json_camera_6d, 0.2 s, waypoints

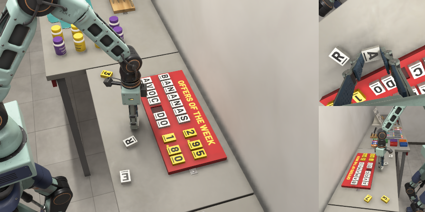R -92 47 1276, 0 68 73, -1 -73 68, 43. Base. Camera 1007, 0 -68 -73
{"arm": {"position": [-0.092, 0.047, 1.276], "rotation": [-1.000, 0.013, -0.005, -0.013, -0.734, 0.679], "gripper": 0.043}, "base": [0.000, 0.000, 0.000]}

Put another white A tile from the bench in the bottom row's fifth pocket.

{"arm": {"position": [-0.089, 0.028, 1.259], "rotation": [-0.999, -0.029, 0.034, 0.045, -0.733, 0.679], "gripper": 0.034}, "base": [0.000, 0.000, 0.000]}
